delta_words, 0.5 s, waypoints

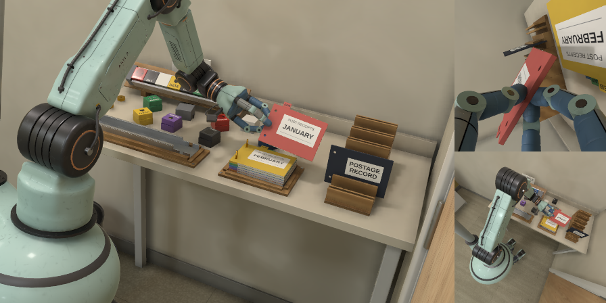R 145 577 1174, 81 28 -52, 23 67 71, 1, tips 0 -11 146, 5 5 144, -5 4 145. Base. Camera 698, 4 49 87, 100 -7 0

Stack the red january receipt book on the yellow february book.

R left 46 down 13 near 19 tipnear 33 ccw 4 tipleft 16 open 27t500525484i474483476m528482474 B500500500
